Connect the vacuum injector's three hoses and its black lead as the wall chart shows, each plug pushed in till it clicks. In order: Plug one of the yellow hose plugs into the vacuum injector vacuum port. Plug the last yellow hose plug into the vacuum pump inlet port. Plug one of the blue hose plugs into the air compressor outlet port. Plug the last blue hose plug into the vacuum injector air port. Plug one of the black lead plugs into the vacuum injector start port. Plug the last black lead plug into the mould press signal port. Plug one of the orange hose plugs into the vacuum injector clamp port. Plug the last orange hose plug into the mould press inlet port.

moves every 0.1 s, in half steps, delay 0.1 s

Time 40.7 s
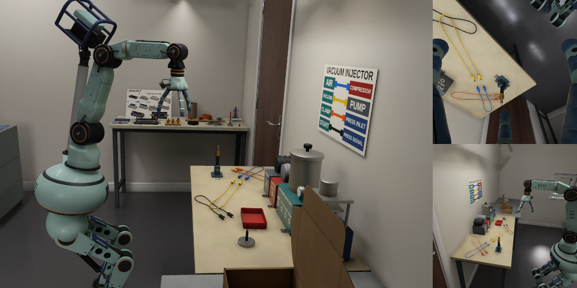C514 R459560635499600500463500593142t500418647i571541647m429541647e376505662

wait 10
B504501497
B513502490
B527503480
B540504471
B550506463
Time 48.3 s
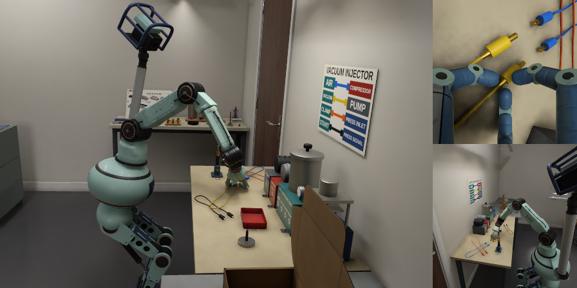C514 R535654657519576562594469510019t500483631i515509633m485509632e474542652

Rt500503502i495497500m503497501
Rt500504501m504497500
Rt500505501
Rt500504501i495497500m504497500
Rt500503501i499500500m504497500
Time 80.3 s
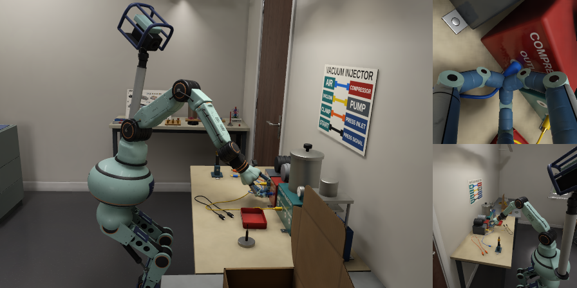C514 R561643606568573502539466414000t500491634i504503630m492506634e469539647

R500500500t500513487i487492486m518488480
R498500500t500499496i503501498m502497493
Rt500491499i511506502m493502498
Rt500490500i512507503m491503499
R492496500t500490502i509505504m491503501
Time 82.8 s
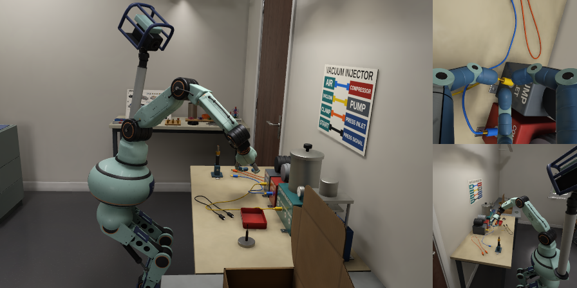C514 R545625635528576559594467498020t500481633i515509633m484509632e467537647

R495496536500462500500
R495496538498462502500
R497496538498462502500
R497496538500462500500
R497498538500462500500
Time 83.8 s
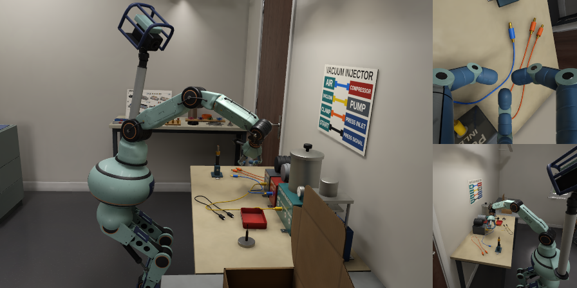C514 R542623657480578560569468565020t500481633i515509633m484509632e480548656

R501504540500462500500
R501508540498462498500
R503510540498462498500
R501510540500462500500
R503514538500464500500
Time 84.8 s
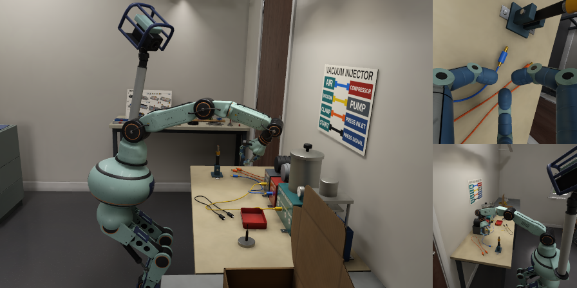C514 R542629676448579533512469594020t500481633i515509633m484509632e491563670

R507530532498462498500
R505530530498464500500
R505530526498468500500
R503532522500472500500
R500534516500480500500
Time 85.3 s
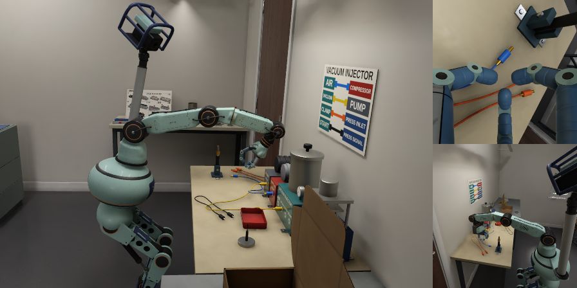C514 R544638685441580511476470592020t500481633i515509633m484509632e495575681

R498532512500488500500
R498520508
hold
hold
hold
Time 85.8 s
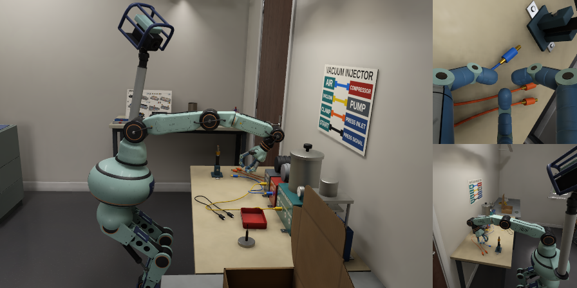C514 R543644687440580506469470590020t500481633i515509633m484509632e496577683

R490510500
R480522499500502498500
R474526499
R472528499
R476530501
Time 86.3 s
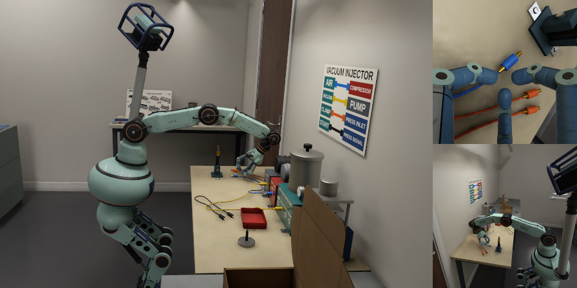C514 R539648687440580507470470590020t500481633i515509633m484509632e494570683

R482528501
R490520500
R494514500
R496508500
hold
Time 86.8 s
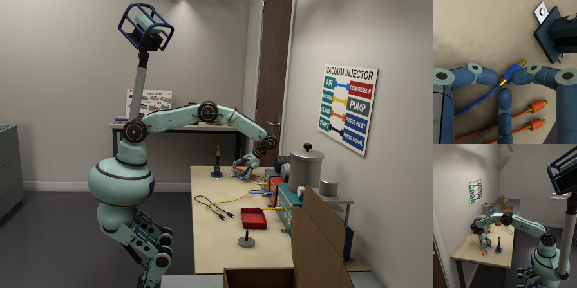C514 R535654687441580507470470591020t500482632i515509633m484509632e493567683

R498506502
hold
Rt500505500i496498500m504498500
hold
R498508502i495497500m504498500
Rt500504500i500499500m504497500
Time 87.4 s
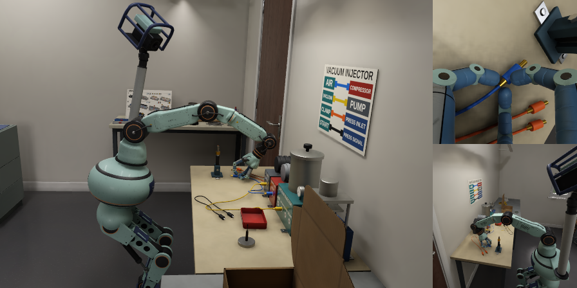C514 R535654687441580506470471591014t500486632i514508633m487508632e493567683

R500508500t500504500i500501500m504497500
Rt500504500i500501500m504497500
Rt500504500m500500499
Rt500502498i495497497m505497496
Rt500503498i494497497m505496496
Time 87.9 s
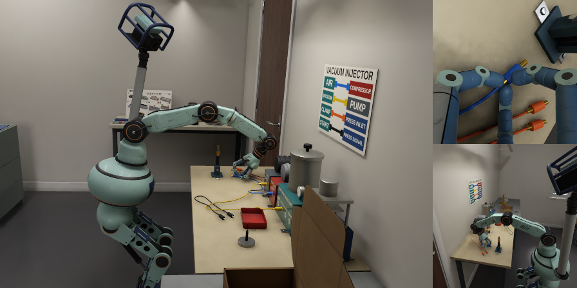C514 R535654687441580507470470590009t500491632i515509632m490507632e493567683

R498500500t500502498
R498494500
R504478498500502500500
R508464496500504500500t500503498i496498499m506496497
R510458490500514500500t500504497m506496496
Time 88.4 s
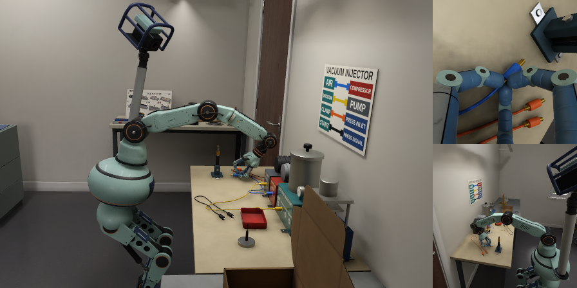C514 R536651686441580507471470591006t500490632i510506630m491506632e493566683

R508458484500524500500t500505497i496498498m507495495
R505460474500532500500t500506496i495497498m508495494
R503464468500536500500
R501466464502538502500t500507496i496498498m509493493
R499468460502538502500t500508495i496498498m510493492
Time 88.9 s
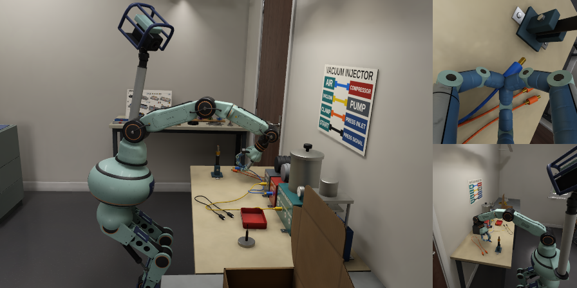C514 R537639680445580525499470595002t500491632i506504629m492506633e490560675

R499470458502538500500i496497497m511492491
R499470460500536500500t500509494i495497497m512491491
R499470460500538502500i494496496m512491490
R499472458502538502500t500510493m513490489
R499476456502538500500i493495494m514490488
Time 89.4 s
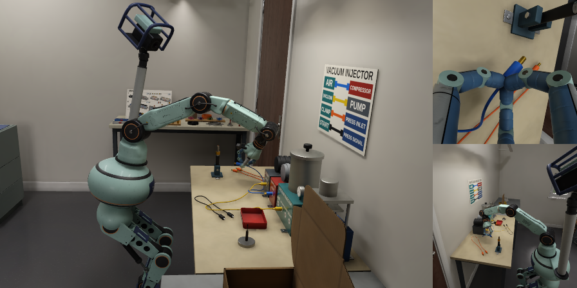C514 R538631669457579543533469589001t500492633i506504629m493507633e485553664

R501478454500538500500t500511492i492495494m514489488
R501482452500538500500t500512492i491495493m515489487
R503486452500538500500
R503490450500538500500t500513491i490494492m516488485
R503492450502538500500t500513490i489493491m517487484
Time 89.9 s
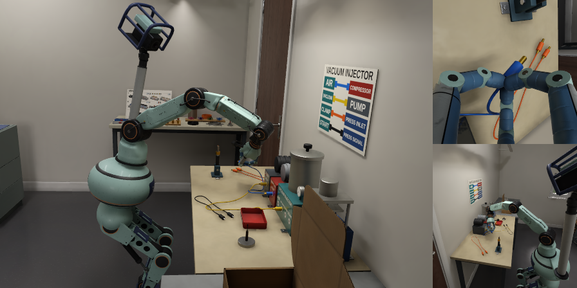C514 R538627658474579555561470573001t500492633i506504629m493507633e480548657

R505496450502538500500
R505500450500538500500t500514489i488492490m518486483
R505504450500538500500t500515488i487492489m519486482
R505504450500536500500i487492488m520486481
R507506450500538500500t500516487i486491487m520485479
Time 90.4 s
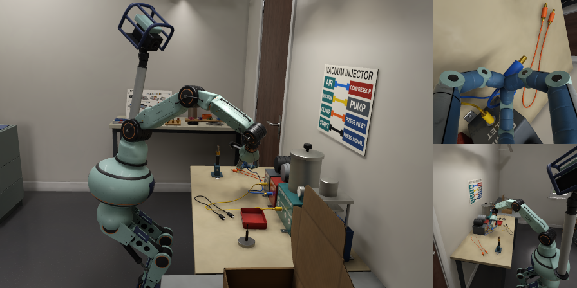C514 R540627644495579561583469547000t500492633i506504630m493507634e475545649

R507508452500538498500
R507510452500538498500t500517486i485491486m521485478
R507512452502538500500t500518485i484491485m522484477
R507512452502538500500
R507512452500538500500
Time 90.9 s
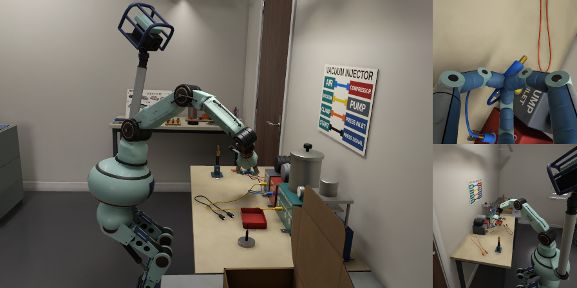C514 R543630629519578559594469511000t500492633i505504629m493507634e470544642

R507510452500538498500
R507512452500538498500
R507512452500540500500
R507512452500540500500
R507512454500538500500i484490485m523484476
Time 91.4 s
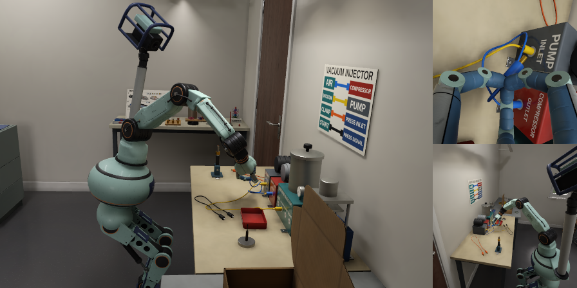C514 R545633617538578550593469479000t500492633i505504629m493507634e467542639

R507514454500538500500t500520482i481489481m525483472
R509514452500538498500t500519484i482489483m524483474
R509514452500538498500t500521481i480488479m526482470
R509514452500538500500t500522479i479487477m527481467
R509514454500538500500t500523479i478487476m527481466
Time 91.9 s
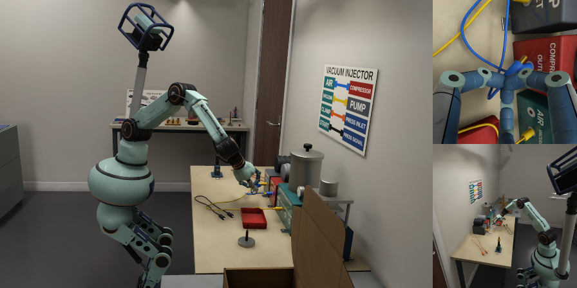C514 R549637602554578532577469445000t500493633i505504630m493507634e464542637

R509514454500538498500t500522480i479488478m527481468
R509514454500538498500t500523479i478487476m528481466
R509514454500538500500t500524477i477486474m529480463
R511514456498538500500
R511514458498534500500t500522479i479487477m527481467
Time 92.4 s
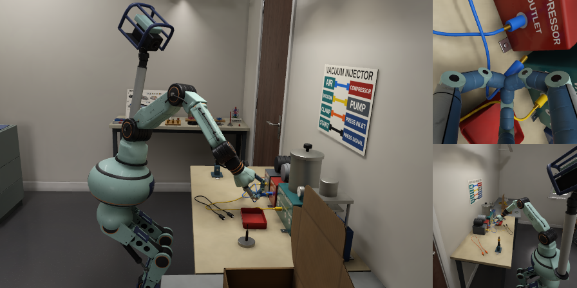C514 R551641589562577511553469421000t500493634i505504630m494507634e464543636

R511514460500528500500t500524477i477486474m529480463
R513516464500518498500t500523479i478487476m528480466
R515516470t500520483i481489482m524482473
R509508482498504500500t500518484i483489484m523483475
R502504494t500519484
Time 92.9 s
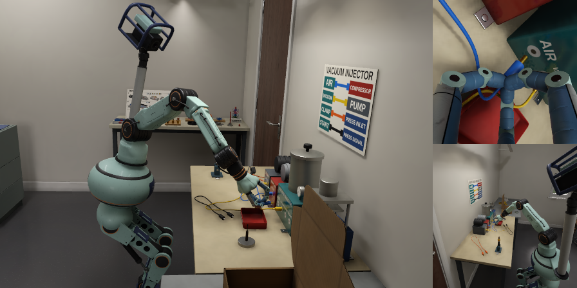C514 R555645580563577501540468414000t500493634i505504630m494507635e466548633

R500500500
hold
hold
R504500502500502500500
R508498502500504502500
R508498502500506504500
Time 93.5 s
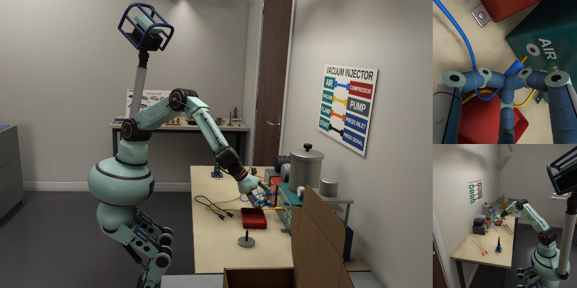C514 R555645580563578500539468414000t500493634i505504630m494507635e466548633

R508498502
R508498500500502502500
R508500500
R510500502
R510500502
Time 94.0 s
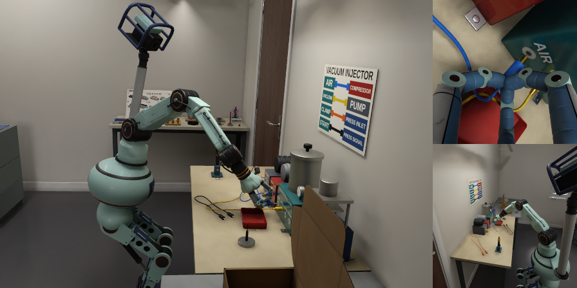C514 R558645580561579499538469413000t500493634i505504630m494507635e468548634

R510500500
R510500500
R510500502
R510500502
R512500502t500521481i480488480m525482471
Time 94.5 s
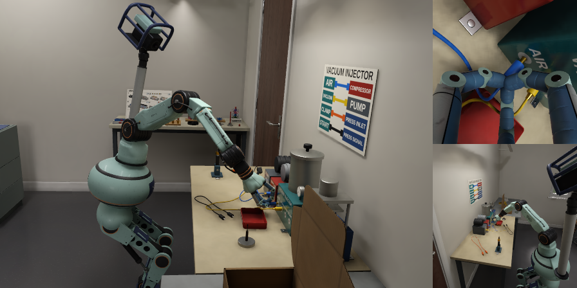C514 R560644580561579499538469413000t500493634i505504630m494507635e469550634

R514500502t500523479i478487477m527481467
R514500502t500524476i477486473m529480462
R514500502
R518500501
R520498501m529480463
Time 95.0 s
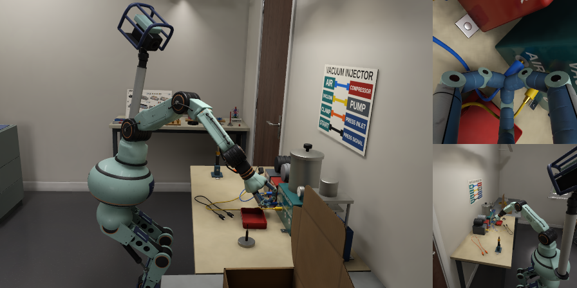C514 R561644580561579499538469413000t500493634i505504630m493507634e469551634

R522498501
R524500503
Ri477486474
hold
hold
R508500500t500522479i479487477m527481467
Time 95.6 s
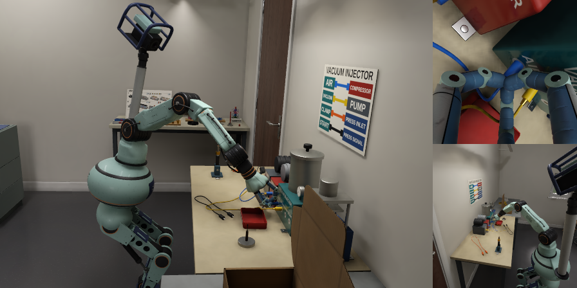C514 R562644580561579499538469413000t500493634i505504630m493507634e470552634

R500500500t500510489i490494490m515488483
R500500500t500495497i504502500m498498495
R500500500t500490499i510505503m491502498
R498500500t500489500m490503499
R494498500i509506504m490503501
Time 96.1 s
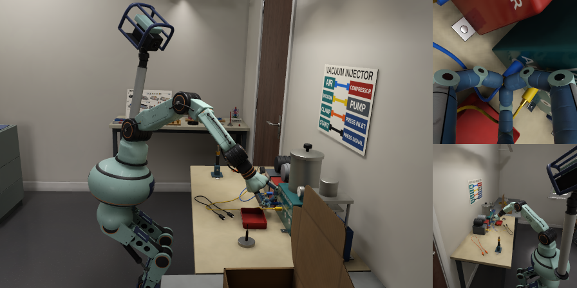C514 R562644580561579499538469413009t500486632i509505630m489507631e470551634

R484482500t500497500i507504503m496501501
R472466503500502500500t500501500i504502501m500500501
R465460521500510504500i501500500m501500500
R463466539500518508500t500501500i499499500m501500500
R470482555502526510500
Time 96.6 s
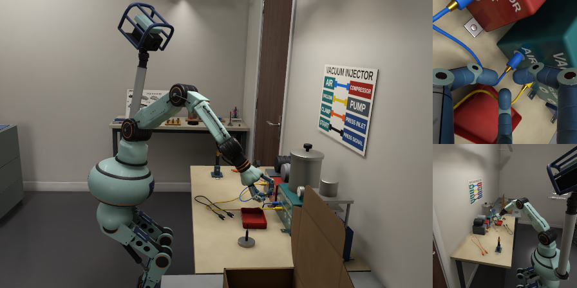C514 R556637583560580495534469411021t500482633i517510633m484509633e466543638

R478494563502532512500
R482502567504534514500
R482502567504534514500
R482502567506534514500
R482502565506534512500
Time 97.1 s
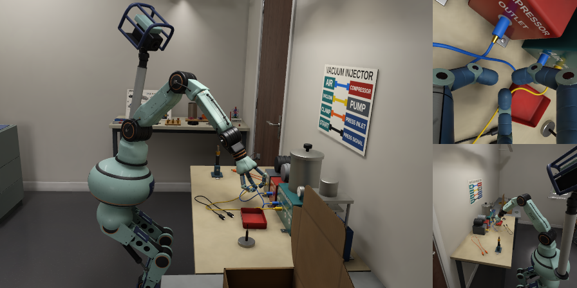C514 R549636600547586481509474404020t500482632i516509633m484509633e464530652

R482502565506536512500
R482500563508536512500
R482500563508536512500
R480502563508536512500
R482502561508534510500
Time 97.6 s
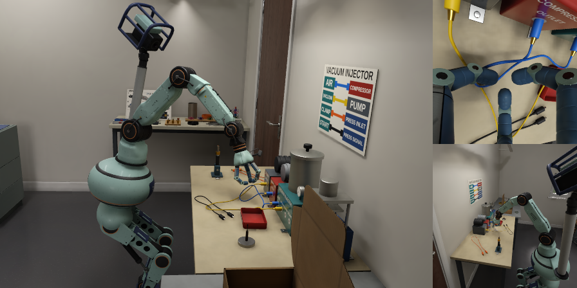C514 R543636619529592474476480405020t500482632i516509633m484509633e463524666

R482502563510534508500
R482502563512536508500
R482502563512534510500
R482502563512534508500
R482502561512534506500
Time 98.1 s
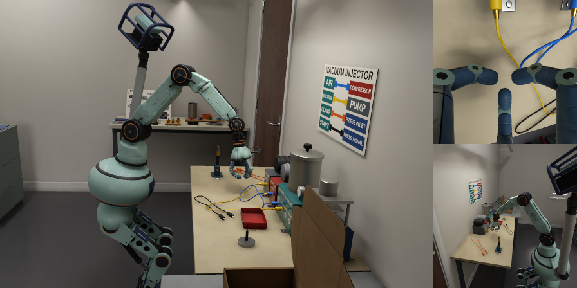C514 R537637636514596476448486416020t500482632i516509633m484509633e463523672

R484502556510530506500
R485502550508524506500
R487500542506514502500
R489500536504506500500
R493500522
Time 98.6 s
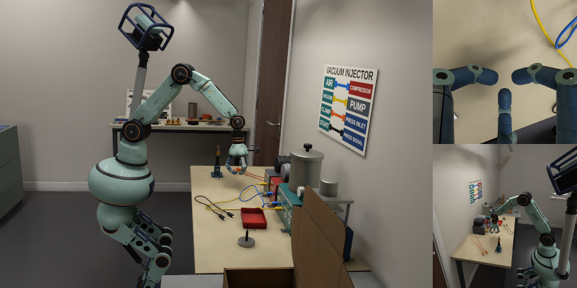C514 R533637649507598480433490426020t500482632i516509633m484509633e461521677

hold
hold
hold
B499499500
B498496500
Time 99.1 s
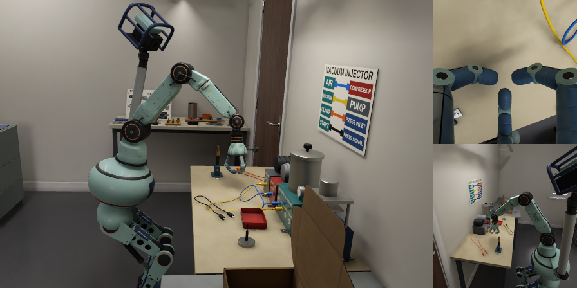C514 R533637650507598480433490426020t500482632i516509633m484509633e461521677

B498491500
B497487500
B495482500
B494478500
B493475500
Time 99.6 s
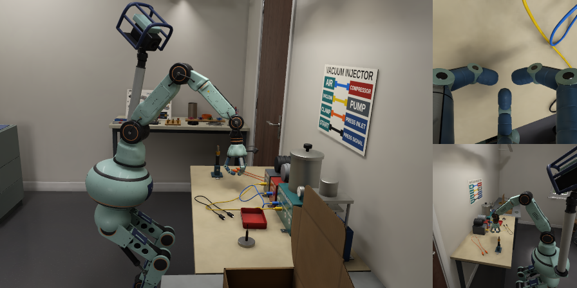C514 R531637643507598480433490426020t500482632i516509633m484509633e460521671

B492472500
B491469500
B491467500
B490465500
B490463500
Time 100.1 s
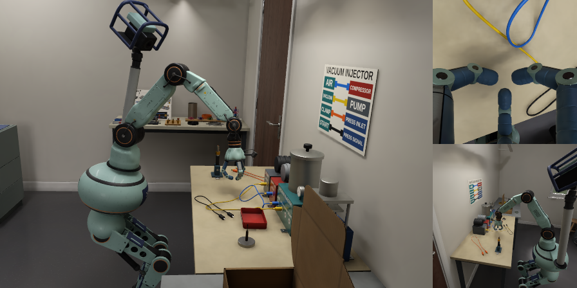C514 R528637626507598480433490426020t500482632i516509633m484509633e457521655

R500500500 B490463500
B490463500
B490463500
B490464500
B490466500
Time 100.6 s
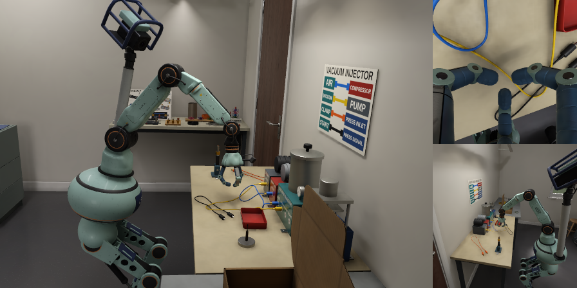C514 R524637605507598480433490426020t500482632i516509633m484509633e453521634

B491468500
B492471500
B493474500
B494478500
B495482500
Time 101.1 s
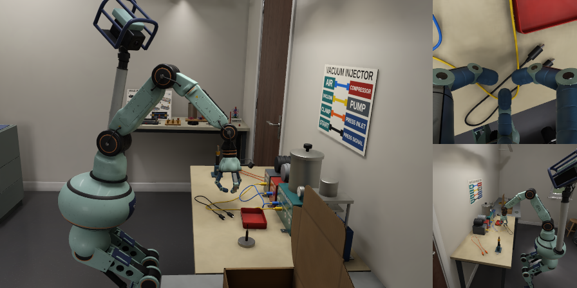C514 R521637589507598480433490426020t500482632i516509633m484509633e449521617

B496485500
B497489500
B498494500
hold
hold
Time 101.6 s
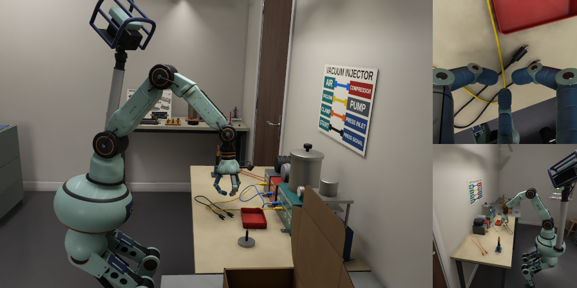C514 R519637582507598480433490426020t500482632i516509633m484509633e448521609

hold
hold
R502508500504502502500t500496500i503502500m497502500
R506516500510504504500t500490500i508505500m492505500
R508522500514504504500i508505500
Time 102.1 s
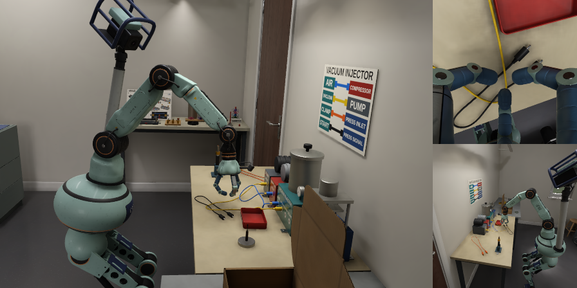C514 R520639583505598484432491427027t500478632i518510633m482511633e450523609

R510524500516504504500
R510526502518506505500
R510530502520506505500
R510534500518504503500
R508534500516504504500
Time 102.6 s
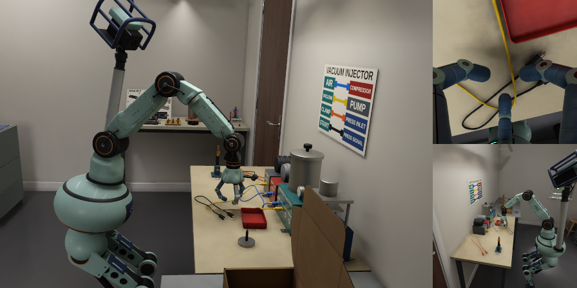C514 R522646583500600498429499429040t500472632i524514633m476514633e455528605

R506534500510504504500
R504532500504502502500
R500526500502500500500
R498520500
R500510500
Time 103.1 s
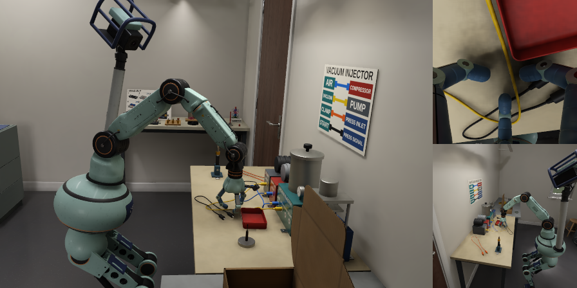C514 R523654584498600505428502431040t500472632i524514633m476514633e460534601

hold
hold
hold
R496502512t500507500i495497500m504497500
R493502526
R493502534m504497500
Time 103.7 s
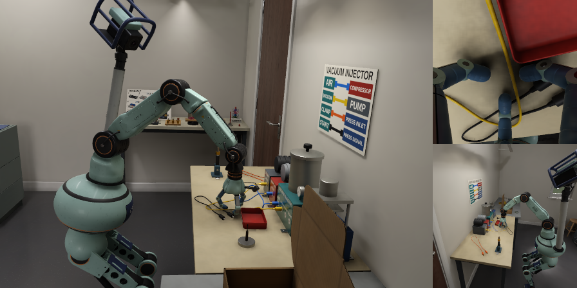C514 R523655585499600505428503431038t500473632i524513633m477514633e460535601

R493500534t500503500i495497500m505497500
R491502534t500502500i496498500m505498500
R491500532t500502500m504498500
R495490522t500500499i497499498m503499498
R498476510t500505496i491495494m509495494
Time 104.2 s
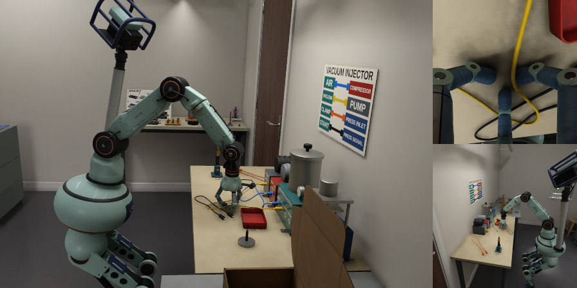C514 R520655594499600505428502431023t500480633i517510633m483510633e459532606

R498462502500500496500t500501499i497498498m503498498
R496454498500496492500t500505498i493496496m507496496
R494458492500492486500t500499502i504502503m496502503
R494468488499488478500t500499502
R494480488501486472500
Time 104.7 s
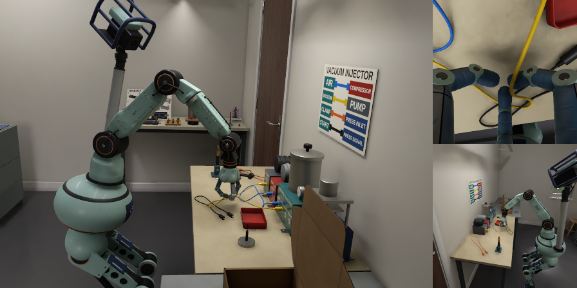C514 R520645594507600505431508428013t500484631i512507630m489507630e450523607

R494486488501486468500
R492488488497486468500
R492490488493490468500
R492494488485494470500
R492498488475496477500
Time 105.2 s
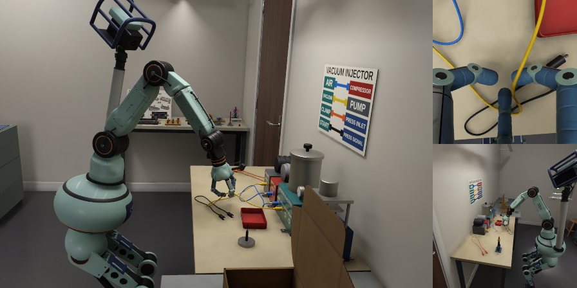C514 R519641591533594506444524420019t500482632i515509632m485509632e442517607

R492498492469496483500
R496498494468498487500
R498500494466502491500
R498502494466506495500
R496504494466510501500
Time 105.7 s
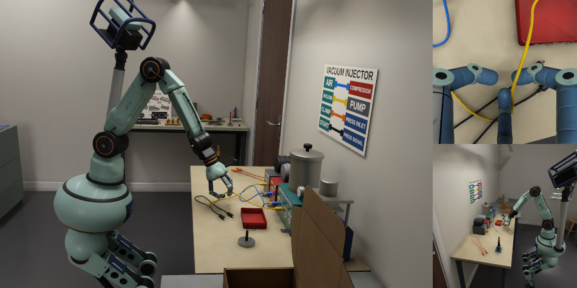C514 R518640588548585479449508414019t500482632i516509633m485509632e439515613

R494504494466510505500
R494504494466510509500
R494504492470512513500
R496506490474512515500
R500510490480510515500
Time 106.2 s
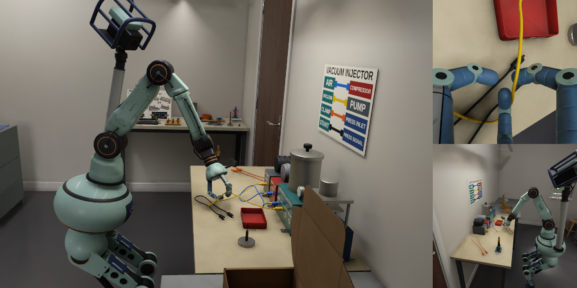C514 R516641585539577450442478422019t500482632i516509633m485508632e446519618

R500514486488506510500
R498516484494504508500
R498510488
hold
R500500500498500500500
